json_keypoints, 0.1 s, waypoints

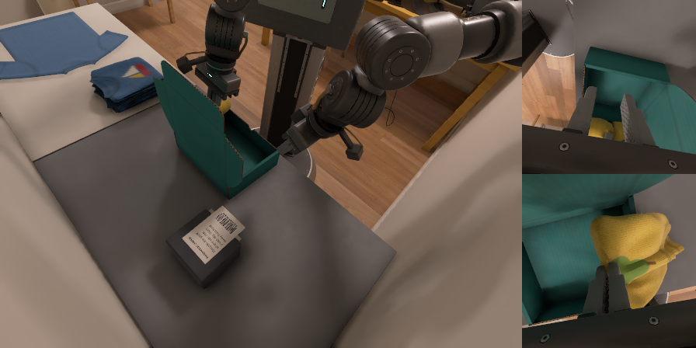R 449 -97 142, 13 -13 -98, -42 -90 6, 3. L 511 130 181, -19 -38 -90, 90 -43 -1, 32. Base. Camera 916 169 625, -56 -13 -82, -36 93 10
{"right": {"points": [433.1, -81.9, 260.3, 453.7, -86.8, 141.6, 443.8, -107.9, 143.0]}, "left": {"points": [533.7, 175.7, 289.5, 534.2, 118.7, 180.8, 487.7, 141.0, 181.1]}, "base": [0.0, 0.0, 0.000]}

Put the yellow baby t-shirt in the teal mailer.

{"right": {"points": [441.6, -63.0, 248.4, 461.4, -70.5, 129.8, 452.5, -89.6, 131.4]}, "left": {"points": [533.1, 173.7, 289.3, 534.1, 117.8, 180.0, 487.6, 140.0, 180.3]}, "base": [0.0, 0.0, 0.001]}
